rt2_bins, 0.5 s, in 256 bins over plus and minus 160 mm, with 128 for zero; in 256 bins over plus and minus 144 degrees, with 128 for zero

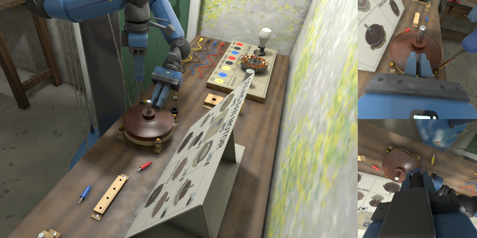R 324 44 992, -1 0 -100, -96 29 1, 30. L 371 85 883, 62 -61 -49, -70 -71 0, 13. Base. Camera 997 -141 1395, -68 34 -65, 39 92 8

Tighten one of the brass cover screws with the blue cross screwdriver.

0 129 130 128 128 128 178 255 128 128 128 128 128 128 220 128 128 128
